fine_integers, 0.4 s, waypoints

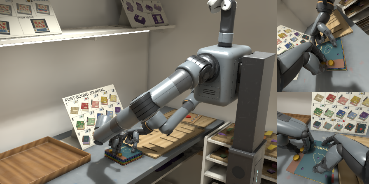R 449 181 46, 9 51 -85, 97 -23 -4, 55, tips 20 -2 124, 28 95 125, 6 44 74, -13 41 65. L 458 261 49, 1 -6 -100, -30 95 -6, 10, tips 16 -31 123, 24 -55 124, 6 -59 123, -13 -40 64. Base. Camera -516 1480 806, 55 -79 -27, -82 -58 3
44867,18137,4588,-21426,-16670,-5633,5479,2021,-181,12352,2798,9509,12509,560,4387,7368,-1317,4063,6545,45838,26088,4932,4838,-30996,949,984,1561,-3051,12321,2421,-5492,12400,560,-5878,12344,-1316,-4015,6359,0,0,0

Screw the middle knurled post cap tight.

45001,18094,3785,-21506,-16686,-5573,5173,1647,-58,12354,2749,9291,12526,560,4388,7380,-1319,4049,6465,45910,26576,3771,-2998,-31058,779,0,2153,-6805,10512,2256,-3704,11556,560,-4235,11477,-1319,-4019,5964,7,13,-1
